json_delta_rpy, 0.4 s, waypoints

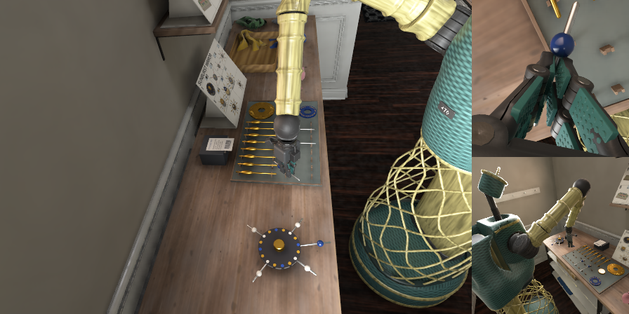R 643 -124 94, -1 -1 -100, -89 -46 1, 4. Camera 869 554 966, -4 -68 -73, -97 20 -13

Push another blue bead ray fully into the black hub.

{"arm": {"position": {"x": 74.0, "y": 93.6, "z": -6.9}, "rotation": {"roll": 0.3, "pitch": -0.7, "yaw": -27.8}, "grip": 0.00}}
